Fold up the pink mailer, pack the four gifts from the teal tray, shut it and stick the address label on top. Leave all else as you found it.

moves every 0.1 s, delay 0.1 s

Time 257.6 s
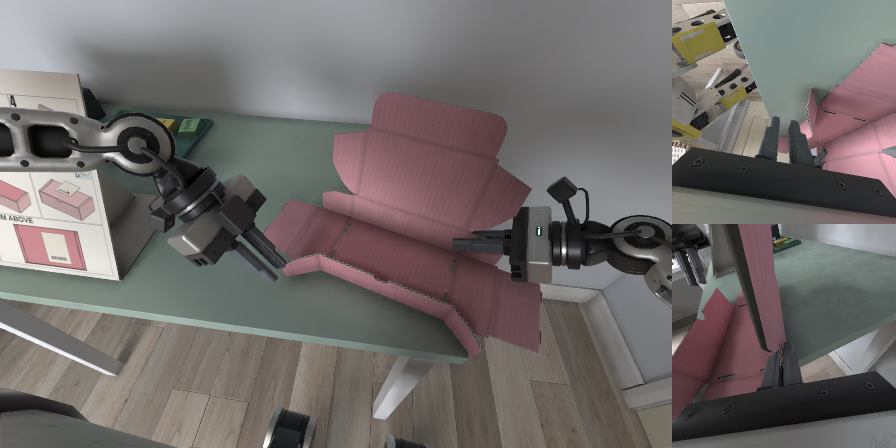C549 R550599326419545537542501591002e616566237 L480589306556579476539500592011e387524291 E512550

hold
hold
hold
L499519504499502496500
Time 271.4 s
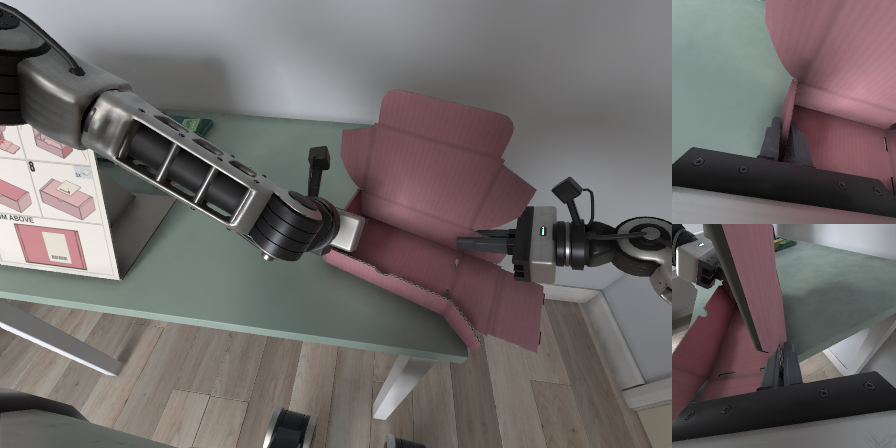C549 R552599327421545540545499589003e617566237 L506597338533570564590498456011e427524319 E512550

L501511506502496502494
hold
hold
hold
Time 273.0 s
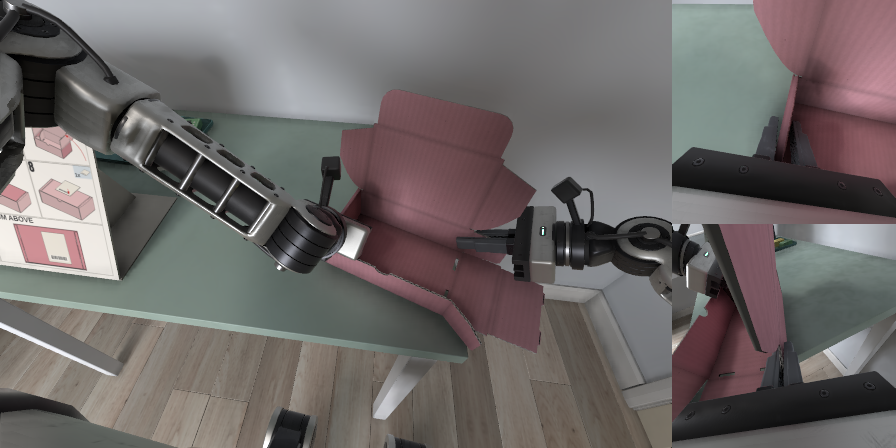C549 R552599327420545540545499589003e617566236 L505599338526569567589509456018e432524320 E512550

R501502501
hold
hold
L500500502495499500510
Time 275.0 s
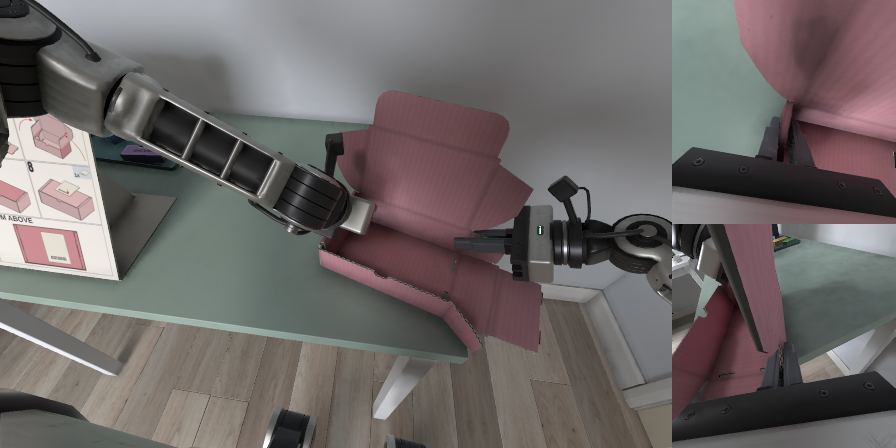C549 R551599326420546537542500591002e617566237 L508599343531573561589500455009e429524319 E512550

hold
L500500501503500499500
hold
hold
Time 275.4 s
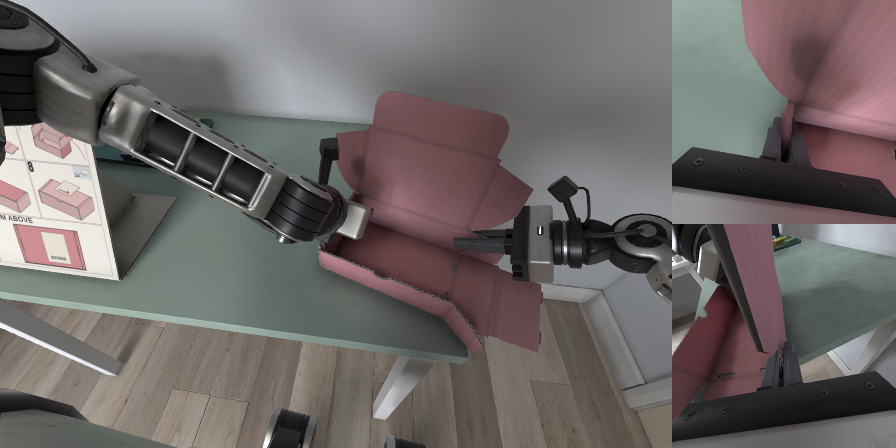C549 R551599326420546537542500591002e617566237 L508599343531572562589500455008e429524319 E512550

hold
hold
L499505501504500502509
L498509501506500504500
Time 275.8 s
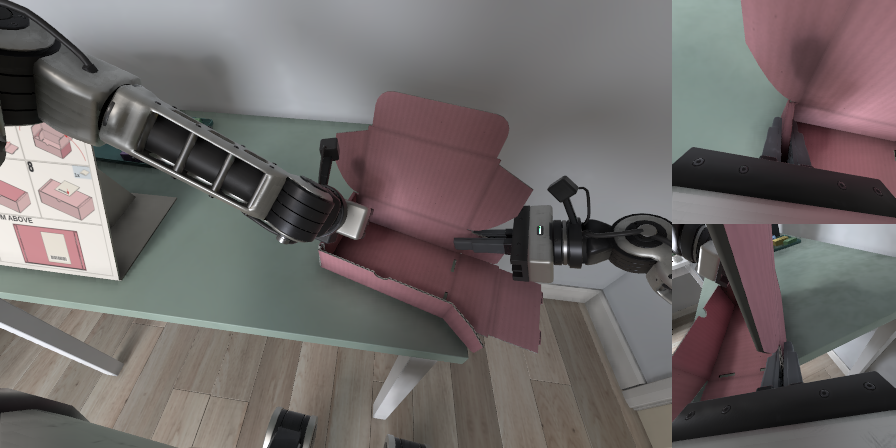C549 R551599326420546538542500591002e617566237 L508599343530572562589501455008e429524319 E512550

L497514502508500507500
L496517501508499508500
L495519501506498507509
L495519501503498506509
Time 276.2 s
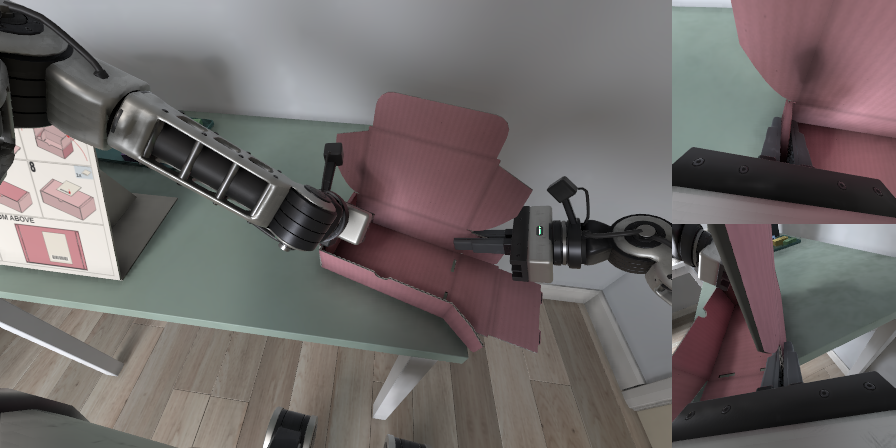C549 R551599327420546538542499591002e617566238 L507600344529568567588509454012e431525320 E512550

L496517500501498504509
L496517500501498504512
hold
hold
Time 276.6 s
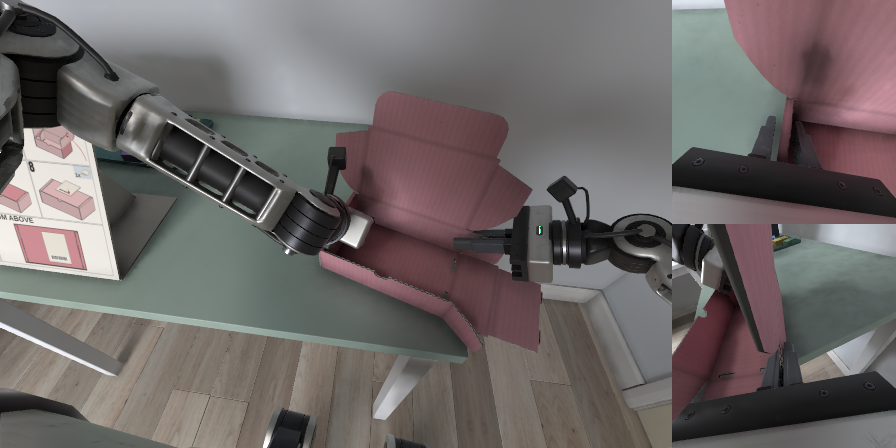C549 R551599327420546538542499591002e617566238 L507601344526570567588512454024e433525320 E512550

L498512501502498500500
hold
L499508499498499498500
L499504496493499497497
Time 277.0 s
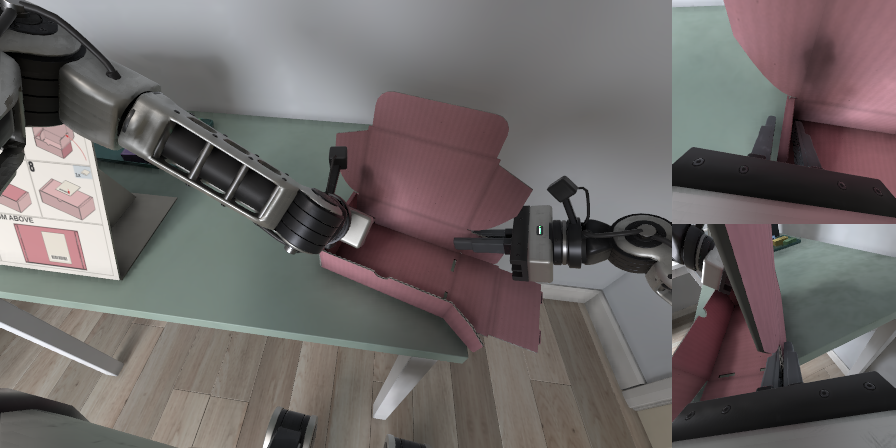C549 R551599327420546538542500591002e617566238 L507601343525572565588510454024e432524320 E512550

L500498495491498497500
L501494494490499497500
L501494497494500497500e494491498
L500497499498500499500
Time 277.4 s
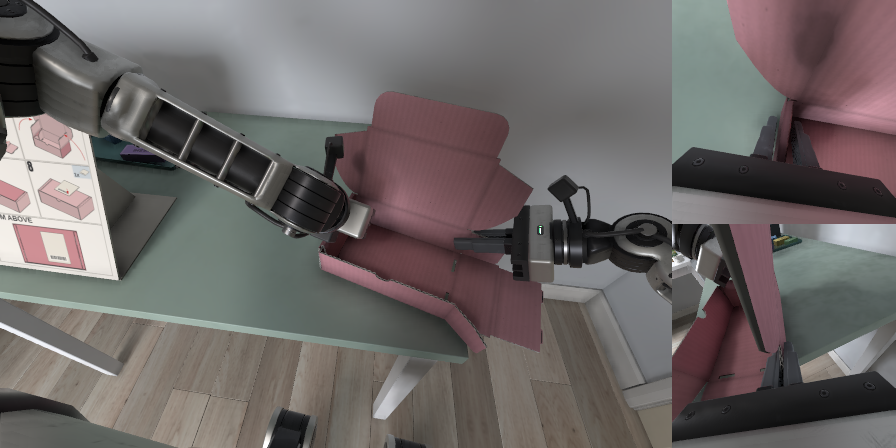C549 R551599326419546537541500591002e617566238 L507599341528579555589500455021e429521319 E512550

hold
hold
hold
hold
L498501499506497497490
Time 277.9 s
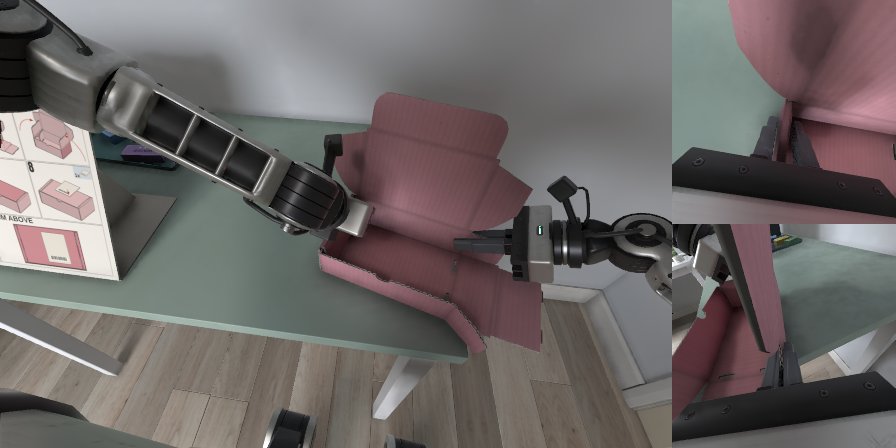C549 R551599326419546537541500591002e617566238 L507599341527579555589501455021e430521319 E512550

L496500498511495495500
L497500498509496496500
hold
hold
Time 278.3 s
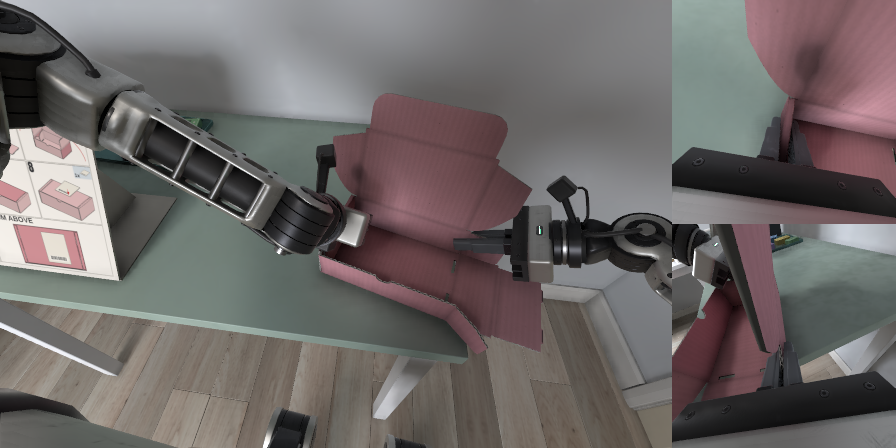C549 R551599326419546536541500591002e616566238 L506599340529570565591500459012e429526319 E512550

hold
L499500500500500500488
hold
hold
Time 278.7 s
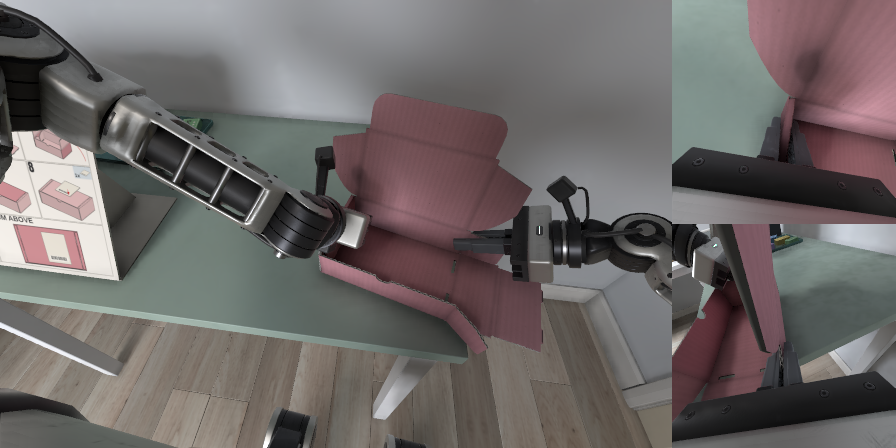C549 R551599326419546536541500591002e616566238 L506599340529570565591500459008e429526319 E512550

hold
hold
hold
L499505502502500503509
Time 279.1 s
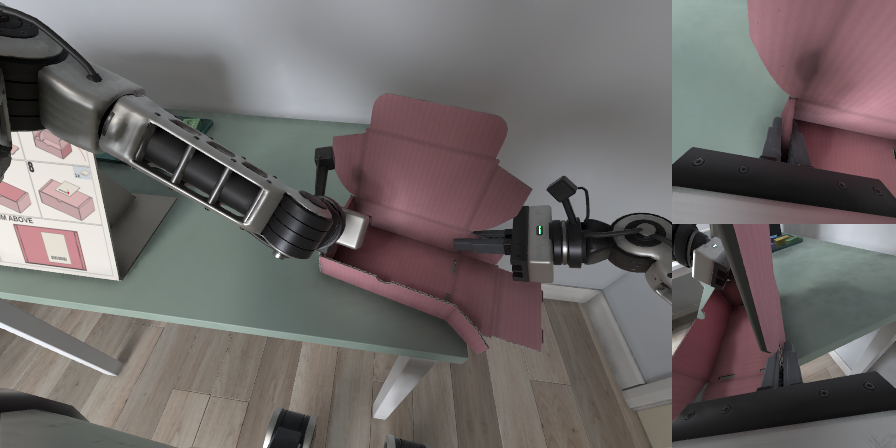C549 R551599326419546536541500591002e616566238 L506599340529570565591500459008e429526319 E512550

L498509502503500506500
L497514503505499508500
L497516502504499509509
L497517502502499507500
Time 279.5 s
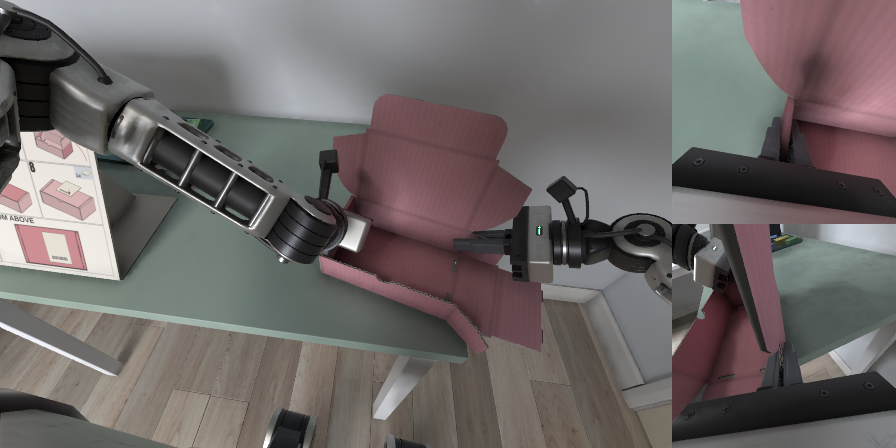C549 R551599326419546536541500591002e617566238 L506600341525568568591508459012e433526321 E512550

L497516502501498504509
hold
L497514502501498502509
hold
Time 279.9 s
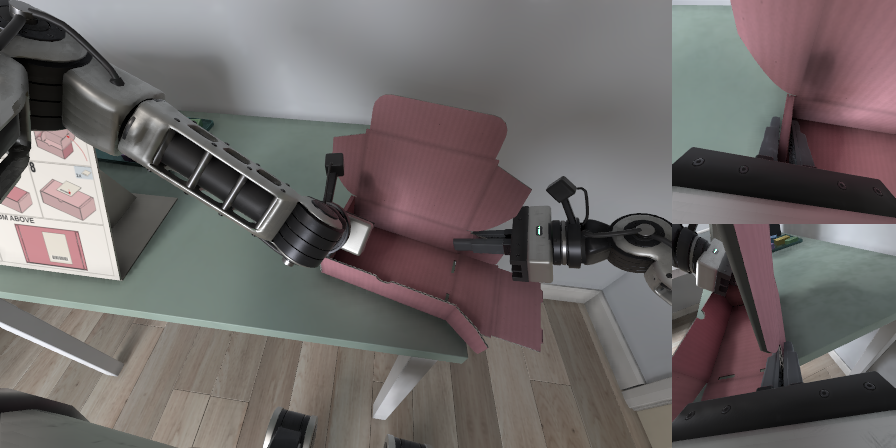C549 R551599327419546537541500591002e617566238 L506601341523569568590511458013e434526321 E512550

hold
hold
hold
hold
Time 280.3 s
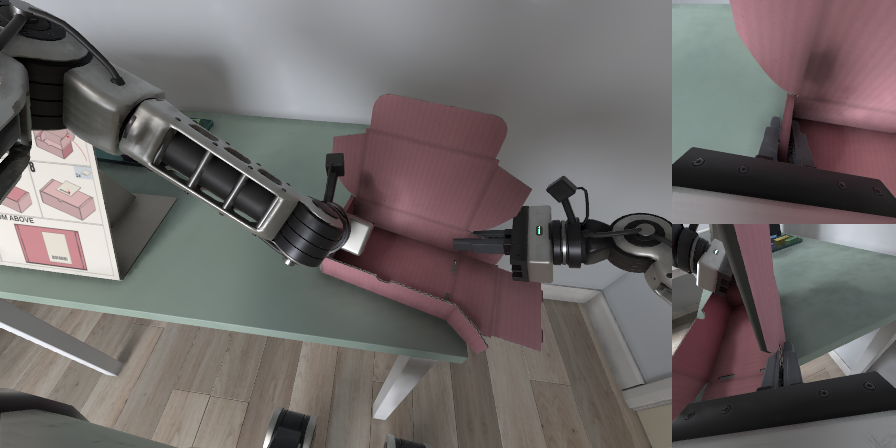C549 R551599326419546537541500591002e617566238 L506601341523569568590511458013e434526321 E512550

hold
hold
L498512502
hold
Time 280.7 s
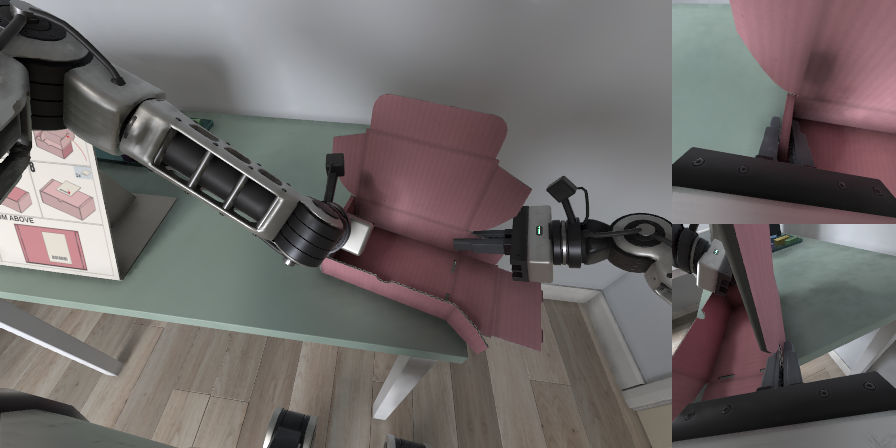C549 R551599326419546537541500591002e617566238 L506601341523569568590511459014e434526321 E512550

L498512502
L498512502502499501506
hold
hold
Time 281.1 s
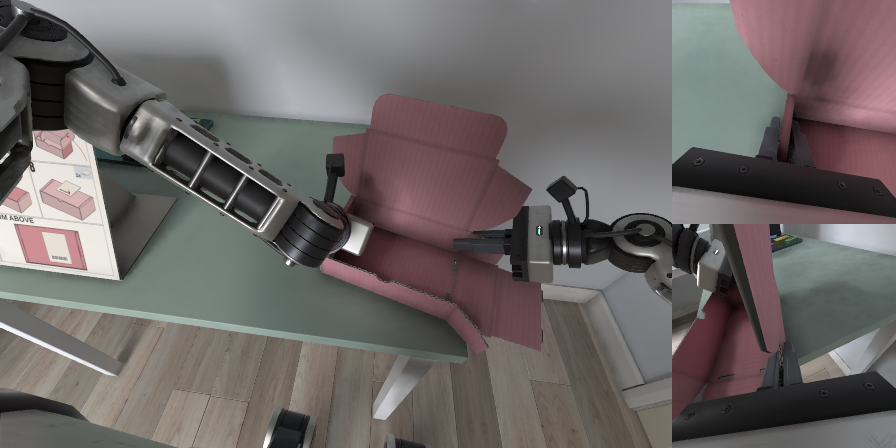C549 R551599326419546537541500591002e617566238 L506601341523570568590511459013e434526321 E512550

L498513502
L498513502502499502500
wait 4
L498514502
L498515502
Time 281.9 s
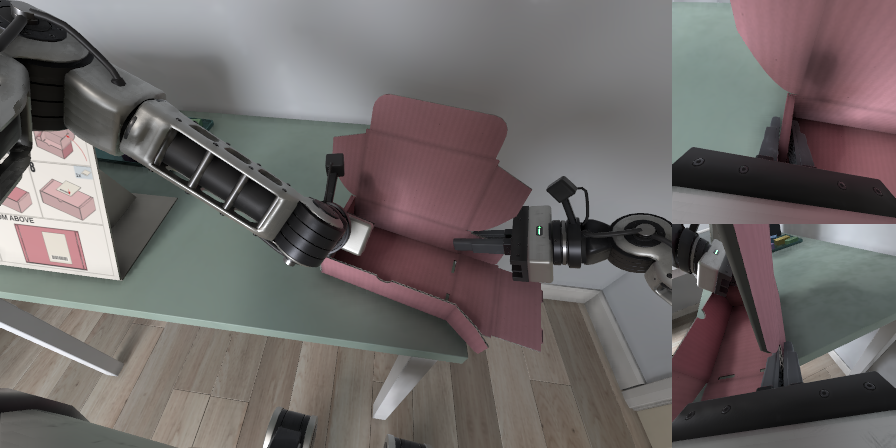C549 R551599326419546537541500591002e617566238 L506601341523570568590510459013e434526321 E512550

L498515502502499502510
L498516502502499502509
hold
hold
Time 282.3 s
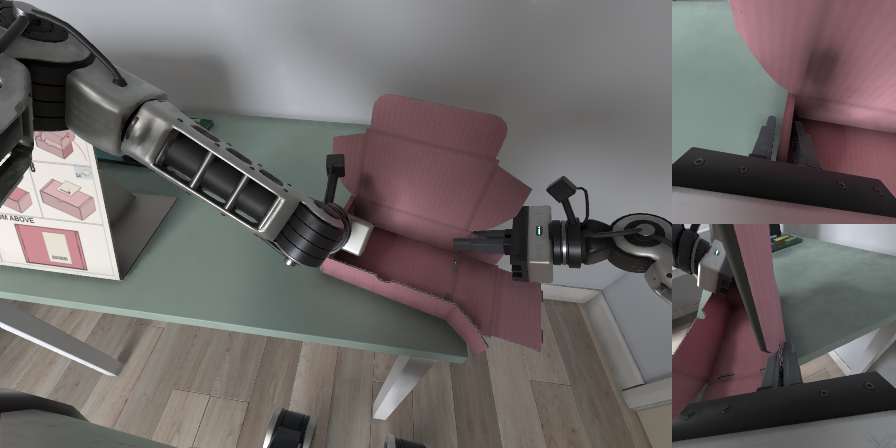C549 R551599327419546537541500591002e616566238 L506602341522570568590511459022e434526321 E512550

hold
hold
hold
hold
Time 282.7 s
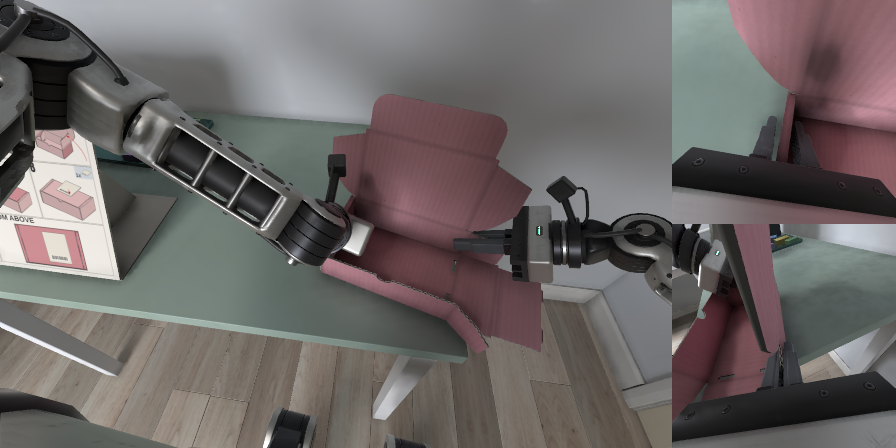C549 R551599326419546537541500591002e617566238 L506602341521571567590512459022e435526321 E512550

hold
hold
L499515503
L499516503
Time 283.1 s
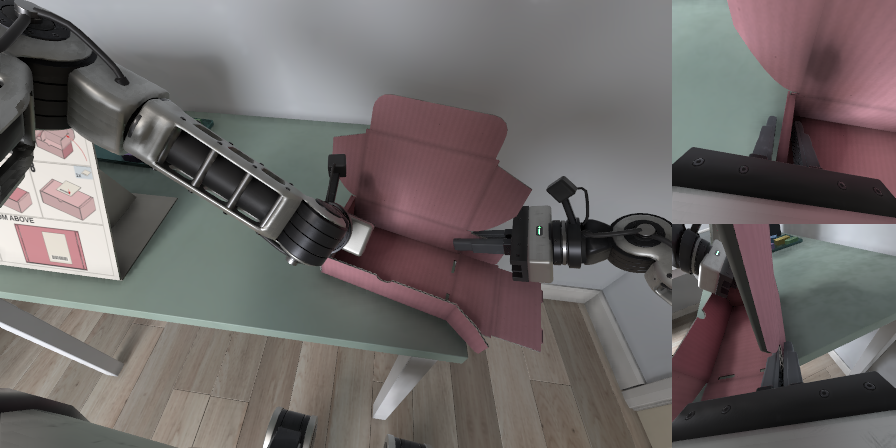C549 R551599326419546537541500591002e617566238 L506602341521571567590512459022e435526321 E512550

hold
hold
hold
hold
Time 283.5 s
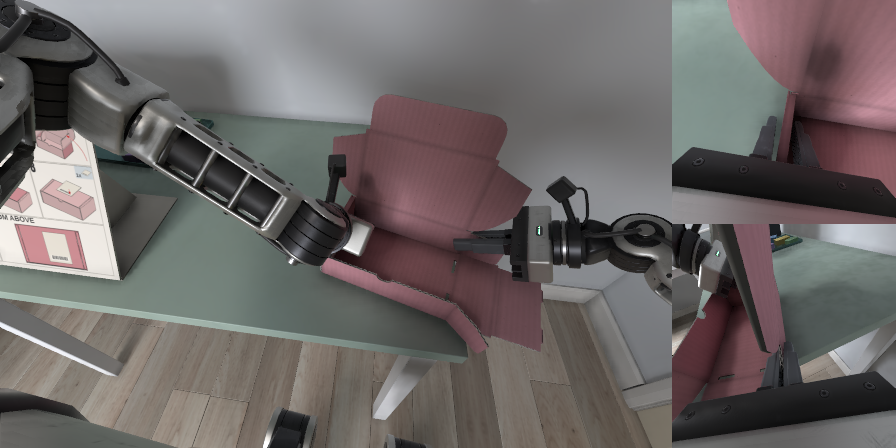C549 R551599327419546537541500591002e617566238 L506602341521571567590512459022e435526321 E512550

L499510501499499498500
L500504498494499496500
L500496497493499495500
L501490496493499495500
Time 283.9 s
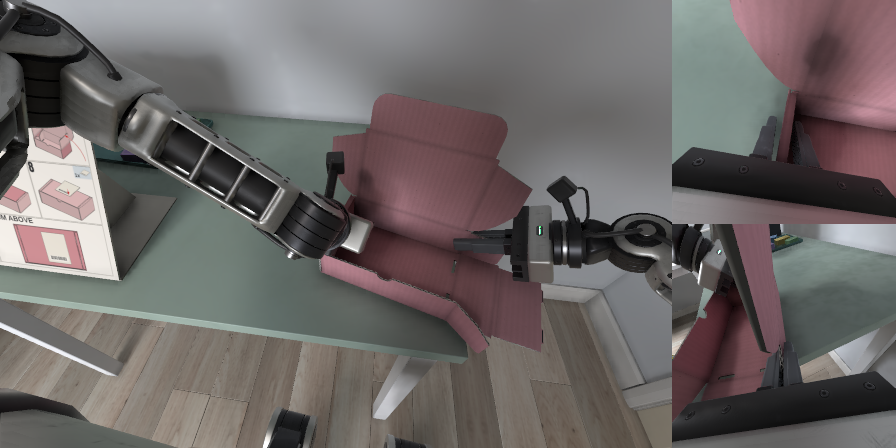C549 R551599326419546536541500591002e617566238 L505602339522576561591506459022e432524320 E512550

L502491497495500497500
hold
hold
hold
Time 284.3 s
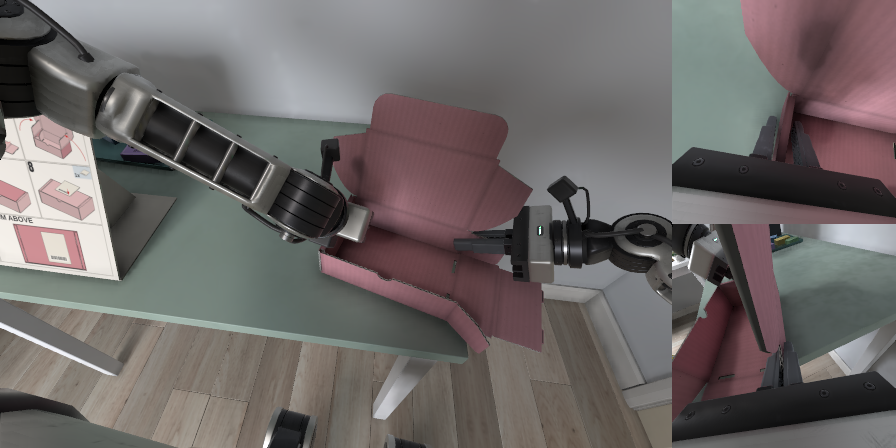C549 R551599326419546536541500591002e617566238 L506599338525579556591501459022e430522319 E512550

hold
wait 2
L500502500
hold
hold
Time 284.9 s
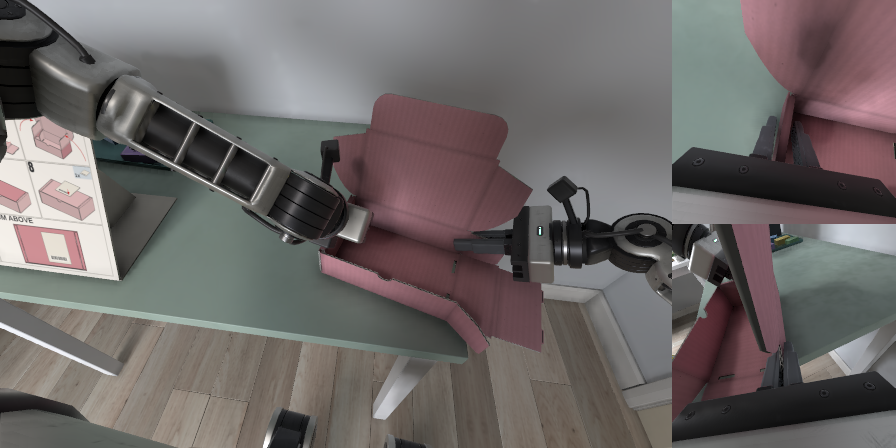C549 R551599326419546536541500591002e617566238 L506600338525579557591501459022e430523319 E512550

hold
L500500499500499500478
L499500498
L499500498500499500500
R501503500500500499514
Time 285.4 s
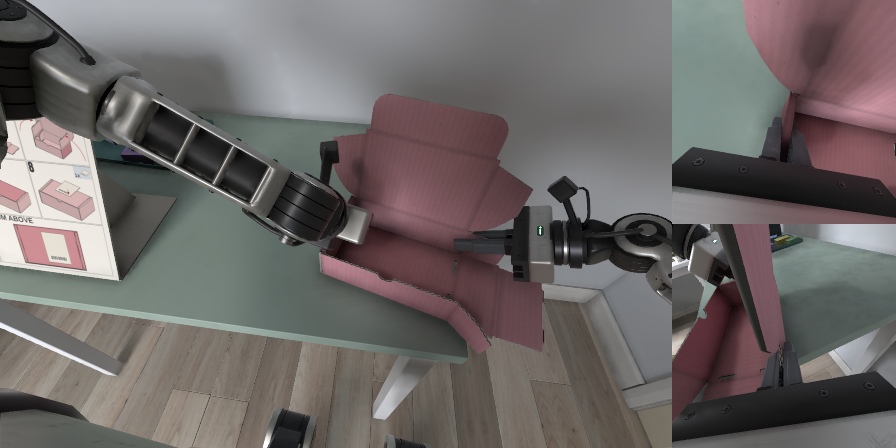C549 R551599326419546536541500591002e617566238 L505600338524579557592501460009e430523319 E512550

hold
hold
hold
R500498500500500499500 L498501500
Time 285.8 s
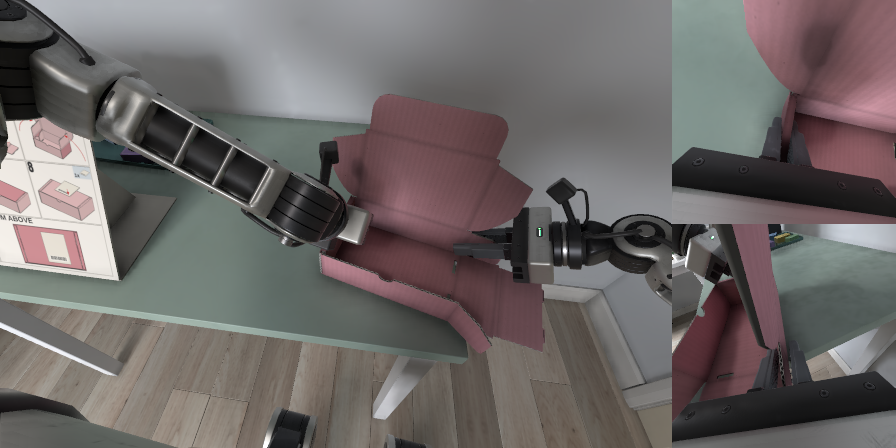C549 R551600326419547536541500591016e616566237 L505600338524579557592500460009e430523319 E512550

R503489498499499497500 L486501501500498500500
R504481496498497495500 L474501502500497500500
R501480497498496495500 L467500503500496500500
R496484501498496495500 L467500503500496500500
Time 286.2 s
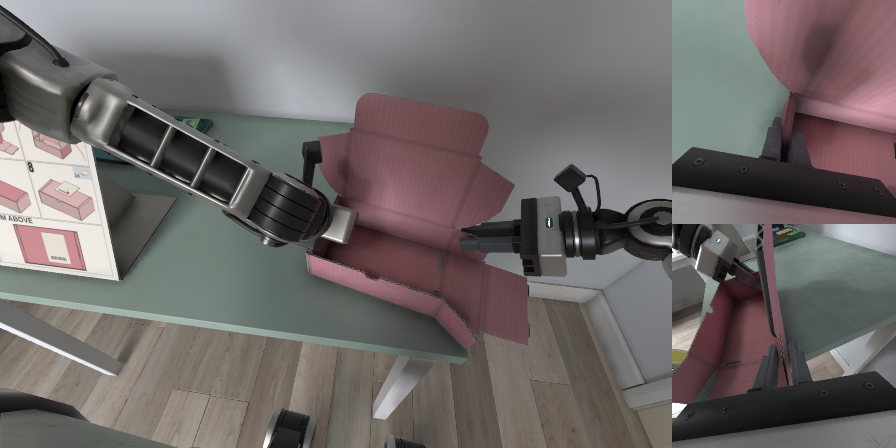C549 R552593325421552532537500593016e619562239 L496600338522579558593500464009e421523317 E512550

R490491508497496494500 L468500503500497500500e474494488
R484498516497496493496 L468500503500497501500e472499486
R483504524496496490500 L468500503500496501500e468507483
R484507528496496488500 L467501503500496500500e466512479
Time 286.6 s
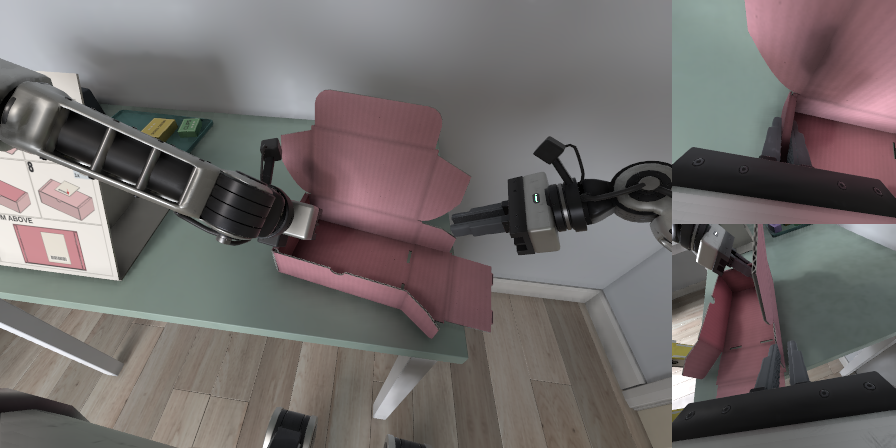C549 R546592331426562525532500595012e615561251 L482599340519579559595500469009e408523311 E512550

R479505523498497491500 L467501503500496500500e469509478
R472503515499497496500 L468500503500496500500e469509476
R469501512500497499500 L468500502500496500500e472508475
R470501511500497500500 L470501502500497500500e476504476
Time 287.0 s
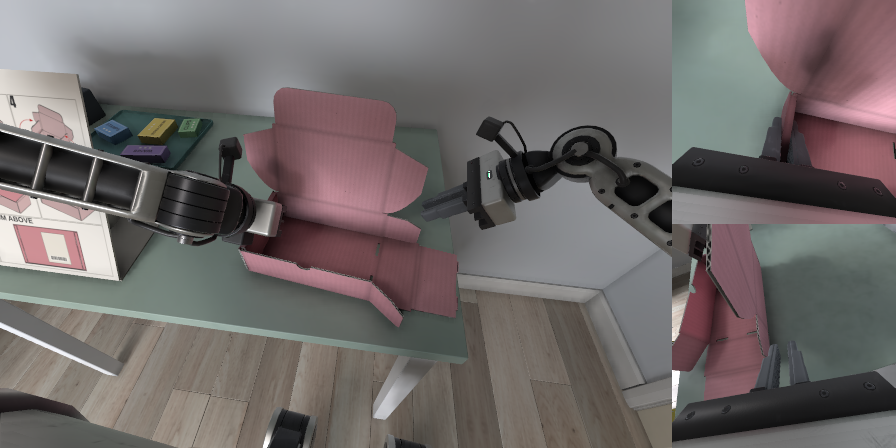C549 R535593339430569519527500596012e606561264 L468599341516579560597500474009e394527300 E512550

R481500506 L481501501500498501500
hold
hold
hold
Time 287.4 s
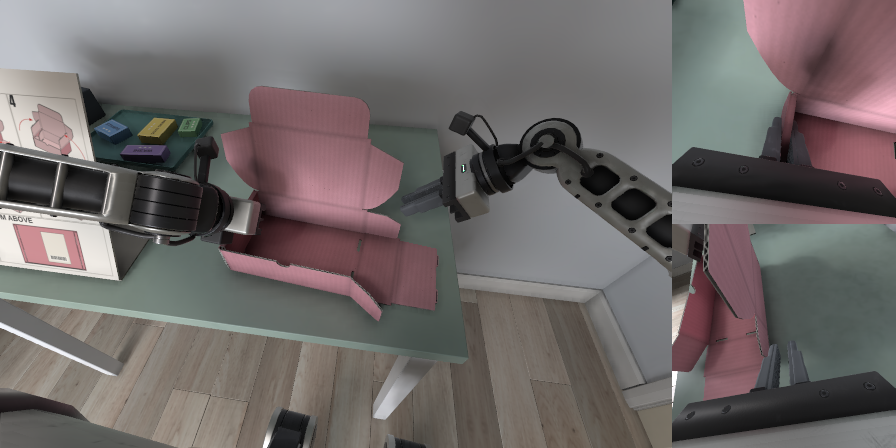C549 R530593341430569518525500597012e603561267 L464599341515579560597501476009e391527296 E512550

hold
L500500500
hold
R501500501 L500499501
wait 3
R495515501
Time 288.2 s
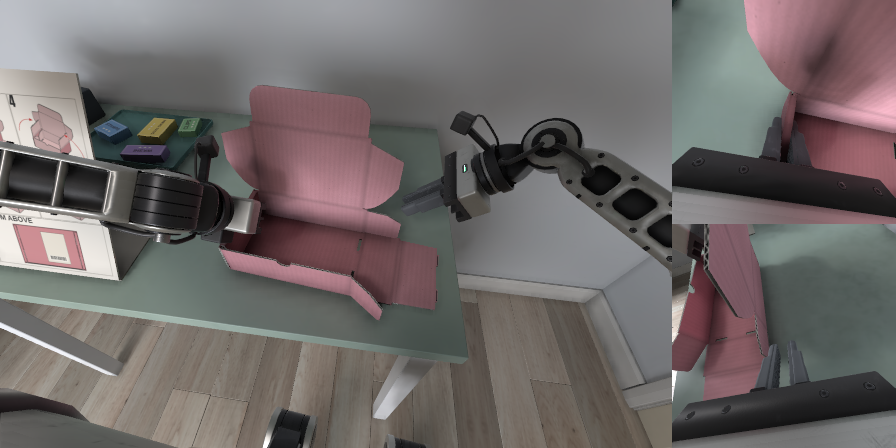C549 R531593341430569518525500597012e603561267 L464599341515579560597501476009e391527296 E512550

R490528501500499501500
R490525499
R494511496501500501504
R494503490501500503500
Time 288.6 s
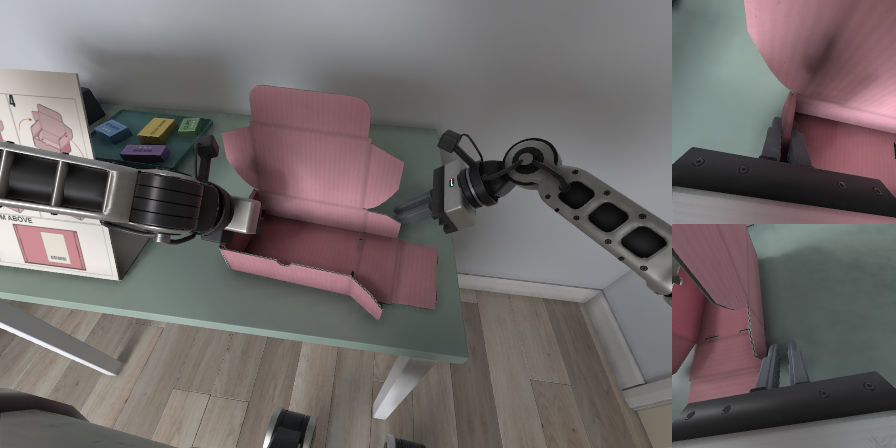C549 R527602341429568518524500597012e601566267 L464599341515579560597500476009e391526296 E512550

R491501484501500506518
R485500484502500509500
R479501487503500511505
R472501494503500513500
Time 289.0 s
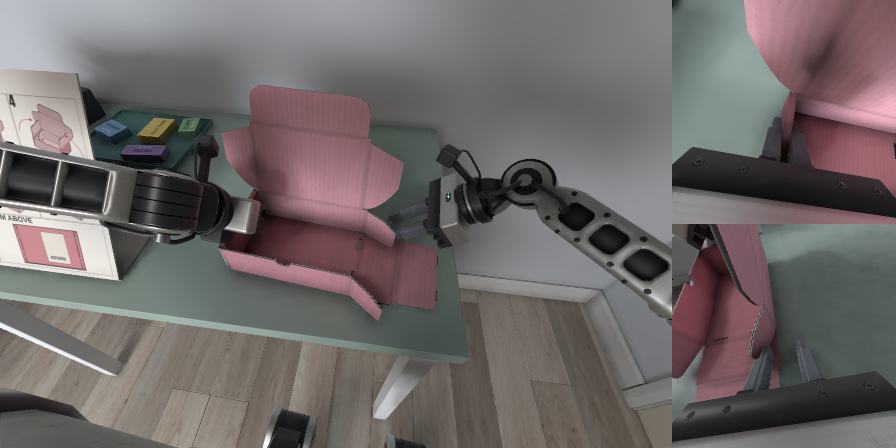C549 R522602335422560519524500597037e601570261 L464599341515579560597501475009e391527296 E512550

R467501501503500514474 L500500500
R471501507503500513500
R480500510503500511500
R486500506502500507500
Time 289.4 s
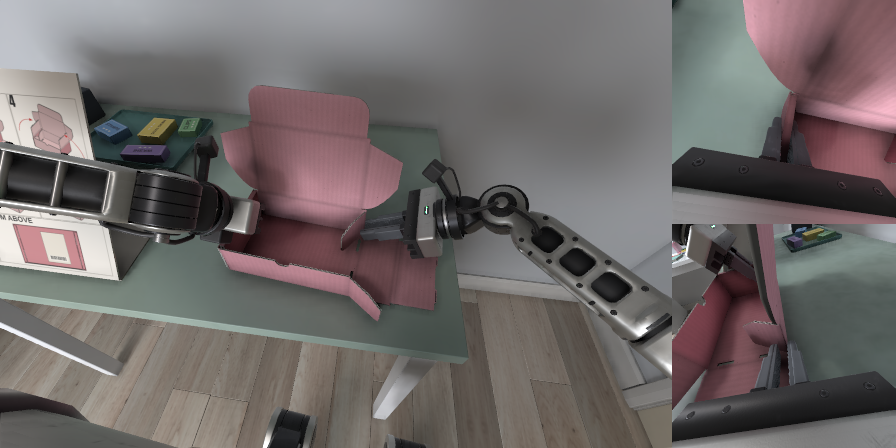C549 R511602336412543522525500597011e594578261 L463599341514579560597501476009e391526296 E512550

R495500502501500501522
R504499495499500496500
R512497491498500491516
R522494489497500489500
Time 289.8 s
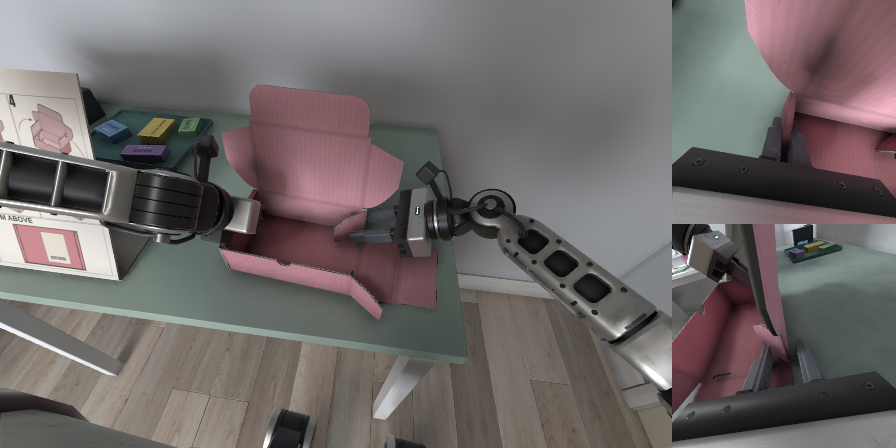C549 R510602336412543522524500597039e596576261 L464599341515579560597500476009e391527296 E512550

R529489488497500488490
R527485479496500486500
R520482467496500484481
R511482454496500483500
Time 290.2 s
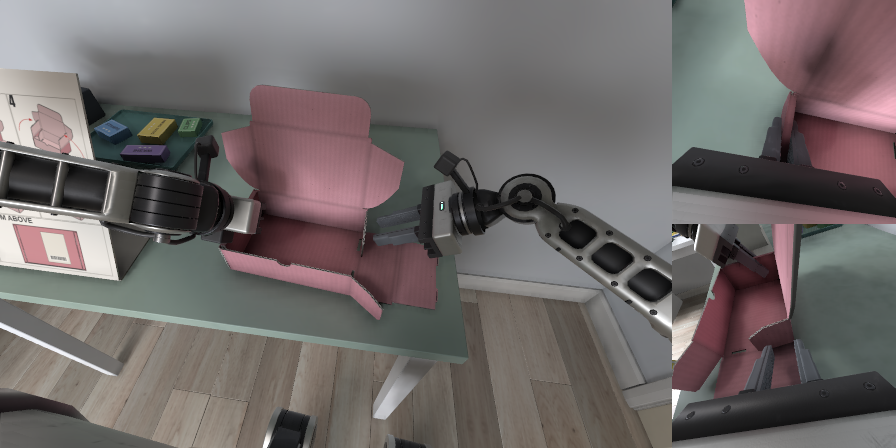C549 R521597328423560520525500597018e607566258 L464599341515579560597500476009e391527296 E512550

R503484444496500483497
R491491439496500487500
R482499440497499491497
R481503448498499494500
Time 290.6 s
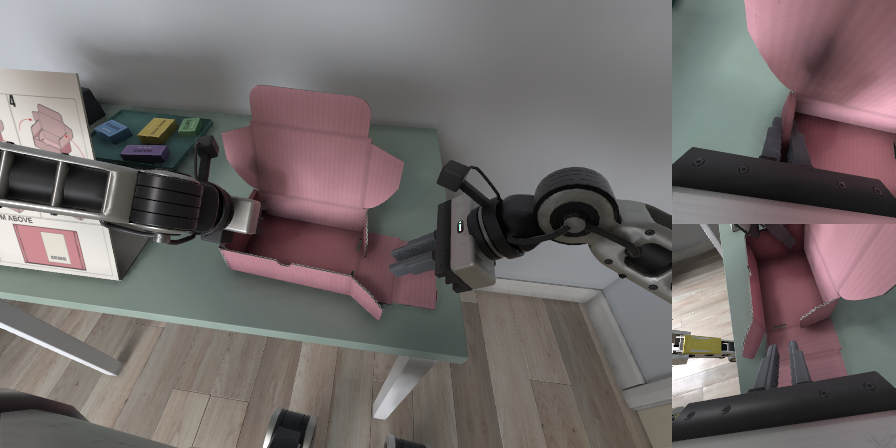C549 R520591304437576516525500597012e613561255 L464599341515579560597501476009e391527296 E512550

R484504460
R490508475
R495513487500500501500
R498520495500500503500
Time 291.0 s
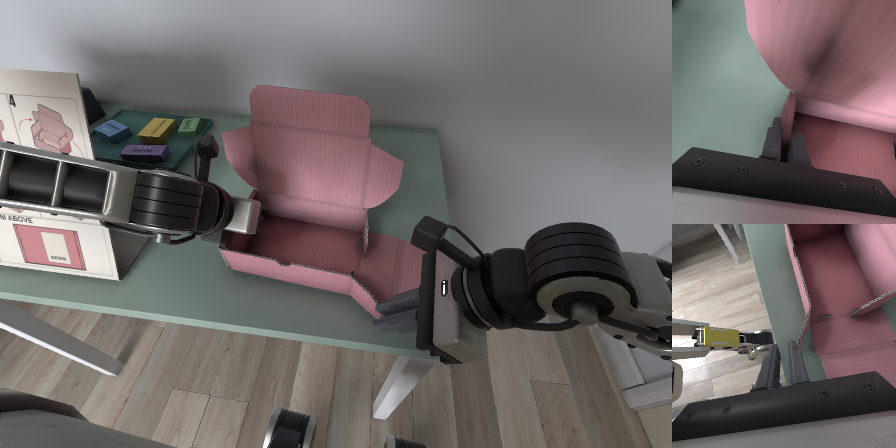C549 R514594289440579516525500597012e612564252 L464599341515579560597501476009e391527296 E512550

R500523500501500504500
R502517504501500504500
R502507508500499503508
R504501518500500502500
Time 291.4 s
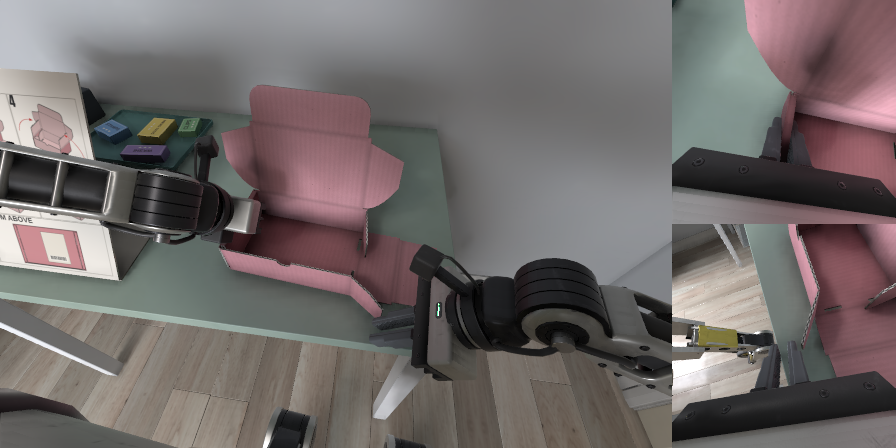C549 R514602290436575516525500597015e613566248 L463599341515579560597501476009e391527296 E512550

R504499527501500503523
R499499528501500503500
R490500526501500503505
R479500522
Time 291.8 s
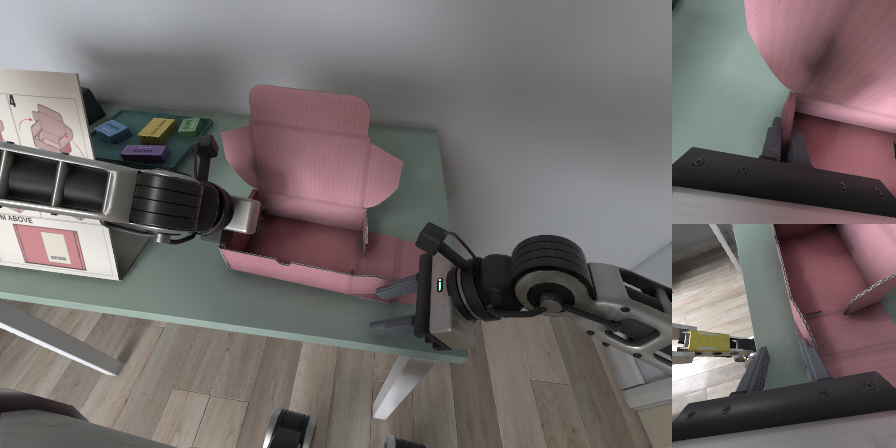C549 R515602300433573517525500597048e610567252 L463599341514579560597501476009e391527296 E512550

R472500517500500500463
R470500512500500500500
R473500508
R482499503
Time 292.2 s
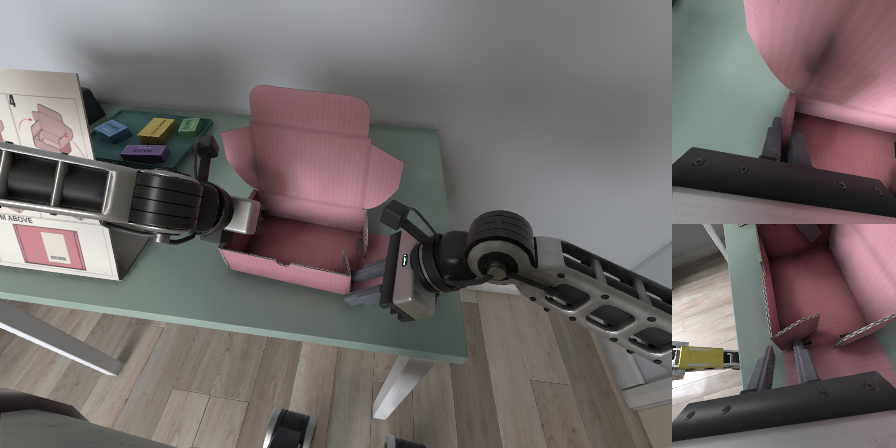C549 R504602307433572516524501597011e601571261 L463599342514579560597501475009e391526296 E512550

R495499501501500500523 L501500499
R509499501500500499500
R520498502500500498528
R527494499499500495500
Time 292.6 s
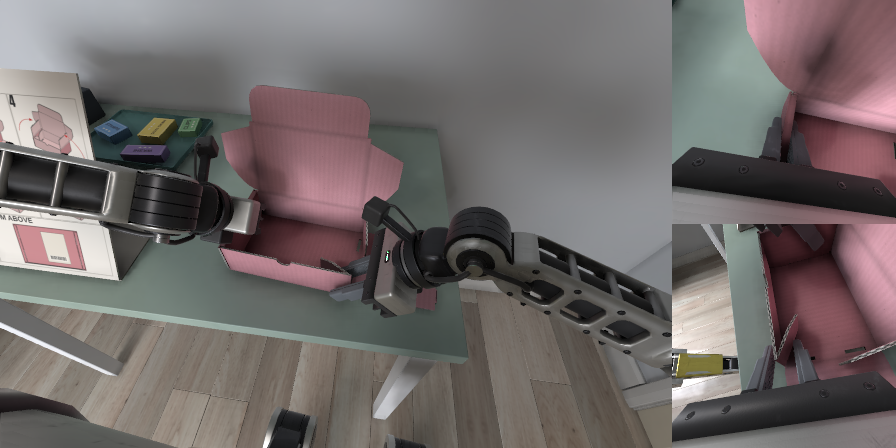C549 R503601308434573517525500597039e602570261 L463599341515579560597500476009e391527296 E512550

R530491497499498492500
R528489506502495491500
R525489517506490492497
R528488531510483492500
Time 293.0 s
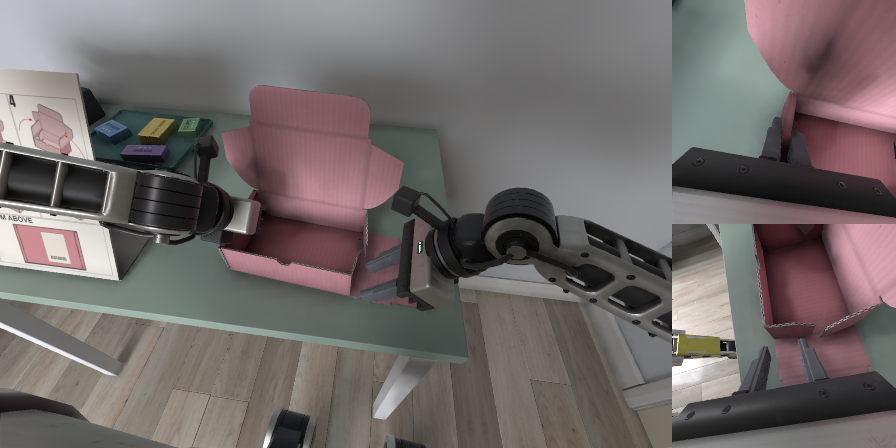C549 R515597309441579515519496598037e607562262 L463599341515579560597500476009e391527296 E512550

R533486539513477490505
R529490532513473488500
R521497518511470487506
R515504507509469486500
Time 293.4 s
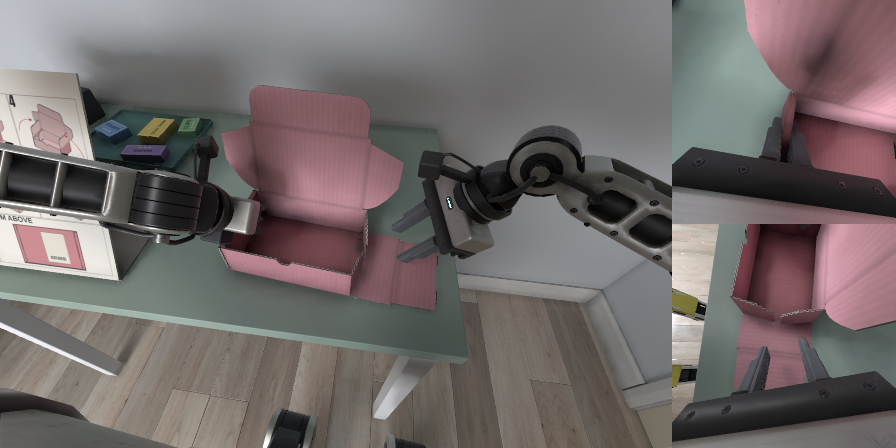C549 R528593322449586510482478596047e607554268 L463599341515579560597500476009e391527296 E512550

R513507502508469485508
R512509499507468485500
R511509498507468484507
R510509498507469484500
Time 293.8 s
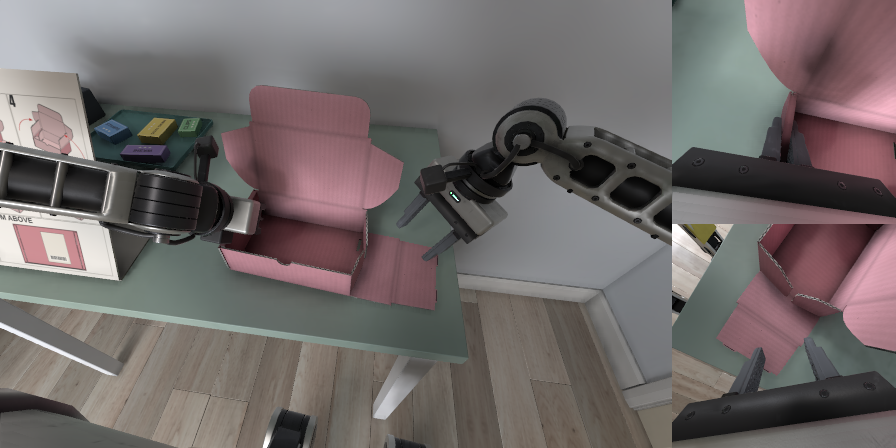C549 R533596323467594500436478574062e603550274 L463599341515579560597500476009e391527296 E512550

R511509498507469485508
R511509499507469485500
R510507499506471485500
R506504499504482491500
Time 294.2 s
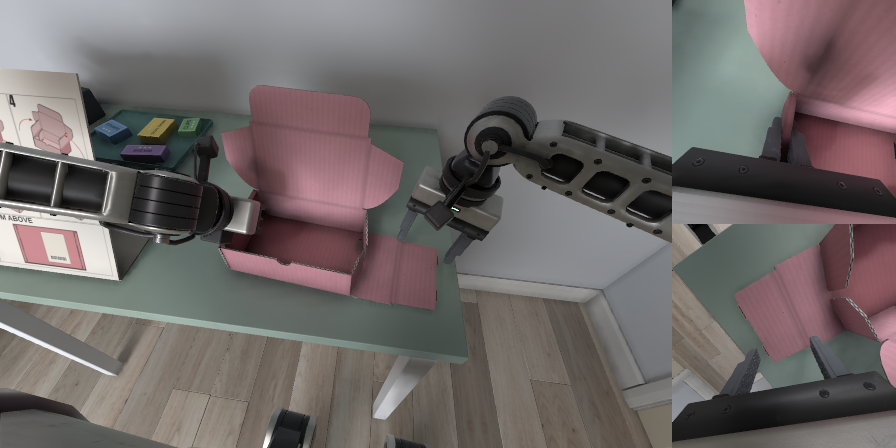C549 R538600323489599500407490535070e600547279 L463599341515579560597500476009e391527296 E512550

R502501500501494497500
hold
hold
hold
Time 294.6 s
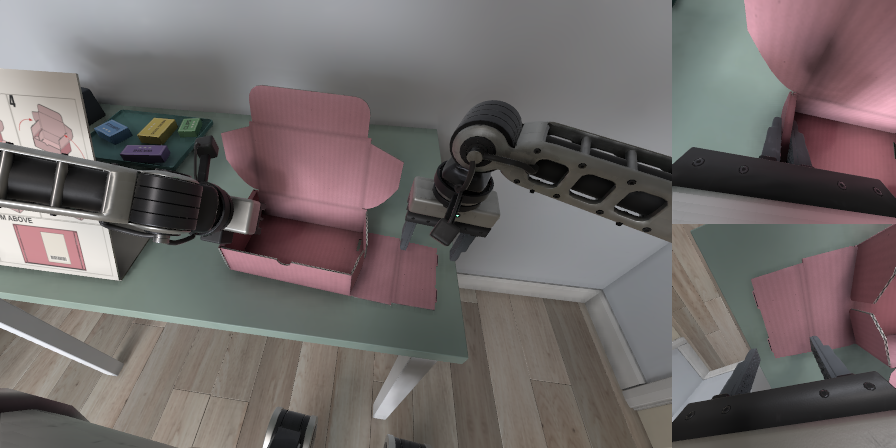C549 R539600322495600501403495524070e600546279 L463599341515579560597500476009e391527296 E512550

hold
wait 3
R496511500501500501500
R493519500501500502500
R493515501
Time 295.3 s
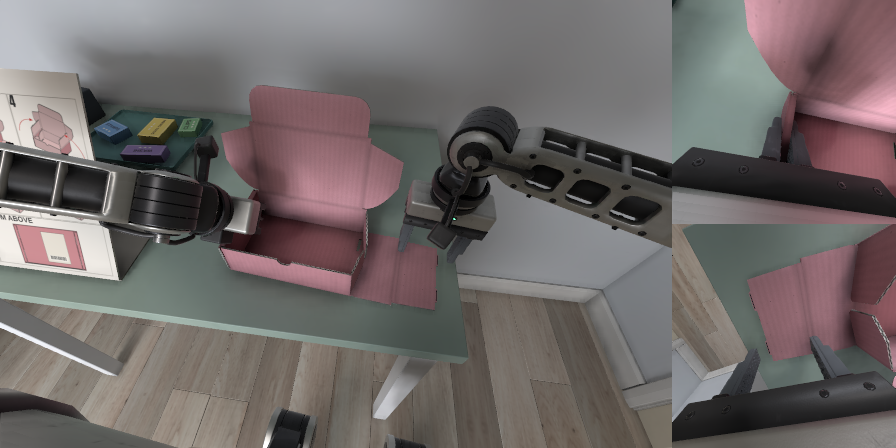C549 R537605322494600501403493525070e599549279 L463599341515579560597500476009e391527296 E512550

R493505502
R491502502
R491501502
R493497502500499498500
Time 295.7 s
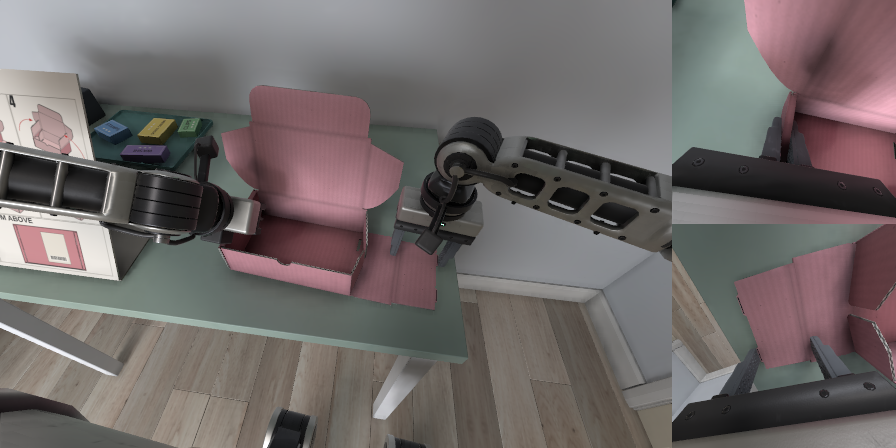C549 R535606323495600501403495525071e597549280 L463599341514579560597501476009e391527296 E512550

R494492501500499497500
R494486501501500503500
R493482501503500510500
R491479501503500513500
